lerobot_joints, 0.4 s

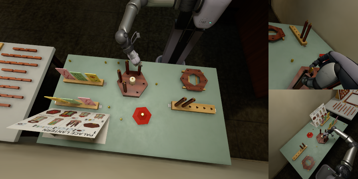R joints 95 91 81 81 -50 -70 -38, 425 -405 196, -18 32 -93, 88 47 -1, 17, tips 13 18 105, 14 57 106, 5 38 53, -8 36 47. Torso joints 768. Base. Camera 865 -401 865, -36 -3 -93, -11 99 1
{"j1.pos": 94.9, "j2.pos": 90.8, "j3.pos": 80.8, "j4.pos": 81.4, "j5.pos": -50.3, "j6.pos": -69.7, "j7.pos": -38.5, "grip.pos": 21, "thumb_x.pos": 13.3, "thumb_y.pos": 17.7, "thumb_z.pos": 104.6, "index_x.pos": 13.6, "index_y.pos": 57.0, "index_z.pos": 105.8, "middle_x.pos": 5.1, "middle_y.pos": 37.9, "middle_z.pos": 52.8, "ring_x.pos": -8.3, "ring_y.pos": 36.0, "ring_z.pos": 47.1, "t1.pos": 768.1, "forward.pos": 0.0, "left.pos": 0.0, "turn_left.pos": 0.0}

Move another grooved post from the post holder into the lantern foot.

{"j1.pos": 99.5, "j2.pos": 90.5, "j3.pos": 84.2, "j4.pos": 90.6, "j5.pos": -58.5, "j6.pos": -65.8, "j7.pos": -18.0, "grip.pos": 35, "thumb_x.pos": 12.3, "thumb_y.pos": 11.7, "thumb_z.pos": 104.6, "index_x.pos": 12.6, "index_y.pos": 67.0, "index_z.pos": 105.8, "middle_x.pos": 5.1, "middle_y.pos": 37.0, "middle_z.pos": 61.5, "ring_x.pos": -8.3, "ring_y.pos": 34.4, "ring_z.pos": 53.6, "t1.pos": 768.1, "forward.pos": 0.0, "left.pos": 0.0, "turn_left.pos": 0.0}
